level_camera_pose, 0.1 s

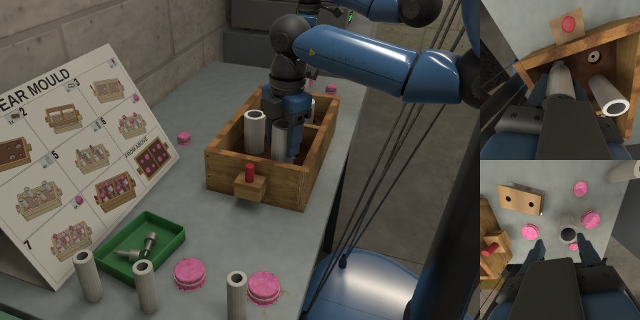R 201 419 1226, 0 100 -1, 21 1 98, 65. L 90 438 716, 0 100 0, -63 0 78, 47. Base. Camera 555, 0 55 83, 100 0 0
R550605557500600499521501598065 L522609429500600500437500578047 B500500500

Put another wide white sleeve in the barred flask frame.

R551606561500600500523500597065 L522609429500600500437500578044
